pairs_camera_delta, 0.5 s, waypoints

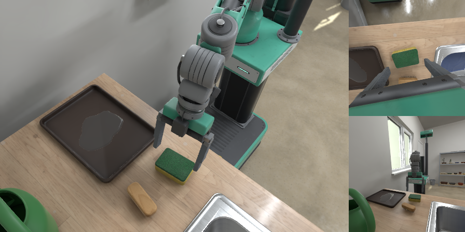R 7 97 765, -19 75 63, 85 45 -28, 110. Camera 748, 6 -61 -79

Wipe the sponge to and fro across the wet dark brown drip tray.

position x=-4 y=+5 z=+4 rotation rx=-0.3 ry=-0.2 rz=+0.3
